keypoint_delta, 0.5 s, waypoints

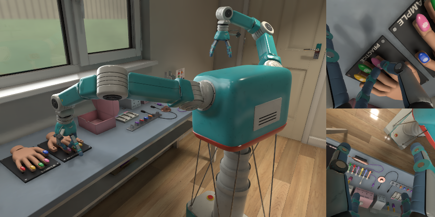R 329 188 1310, 0 100 0, -82 0 -57, 126, tips 0 -73 123, 72 0 123, 0 72 123, -72 0 123. L -405 509 824, -11 99 8, -60 -1 -80, 5, tips 0 8 124, 97 0 108, 0 -10 123, -93 0 112. Base. Camera 560, 0 37 93, 100 0 0

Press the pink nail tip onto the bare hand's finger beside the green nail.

R500500500 L501500500502500504496500496t500492496i498500503m500511495r498500499
